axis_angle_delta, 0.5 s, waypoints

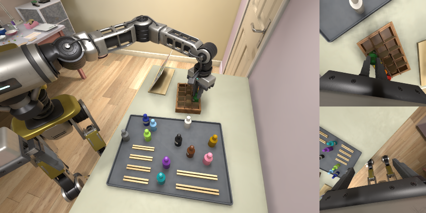R 403 16 267, 0 0 -100, 0 -100 0, 110. L 332 611 75, -1 0 -100, -100 -1 1, 15. Base. Camera 623 184 560, -54 38 -75, 62 79 -4

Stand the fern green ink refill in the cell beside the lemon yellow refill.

left position: 0.0 0.0 -0.7; gripper: 2.6
base: 0.0 0.0 0.0
